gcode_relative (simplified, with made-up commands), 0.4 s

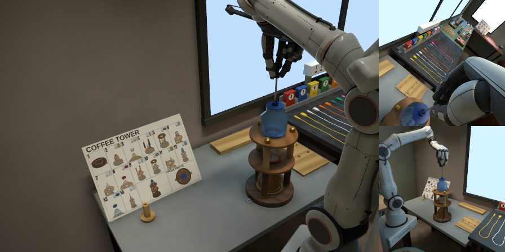R 386 -253 517, 0 0 -100, -18 -98 0, 7, tips 22 51 177, 33 79 178, 9 81 178, -15 61 80, -31 59 72. Base. Camera -84 663 935, 59 -62 -52, -75 -66 -7

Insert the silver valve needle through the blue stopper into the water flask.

G91 G1 X-0.3 Y-0.5 Z-50.7 A0.0 B0.0 C0.0 S0.0
M100 (thumb) 0.8 3.6 -1.0
M100 (index) 0.0 -1.0 0.1
M100 (middle) 0.3 -1.5 -0.7
